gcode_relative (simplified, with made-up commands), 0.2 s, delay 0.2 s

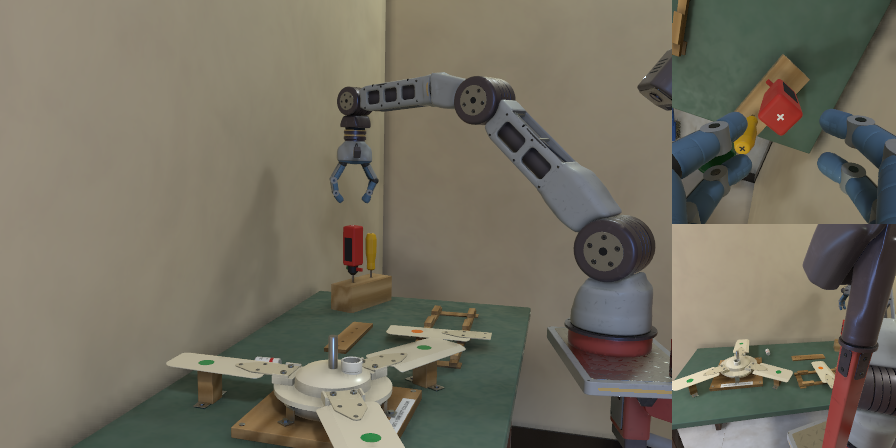R 861 -395 1105, 3 -1 -100, 98 20 3, 52, tips 18 -34 147, 18 34 147, -18 34 147, -18 -34 147. Base. Camera 702 1385 1264, 11 -99 -13, -99 -11 0

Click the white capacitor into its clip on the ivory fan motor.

G91 G1 X12.5 Y45.2 Z13.9 A-0.1 B0.2 C-9.8 S52.0
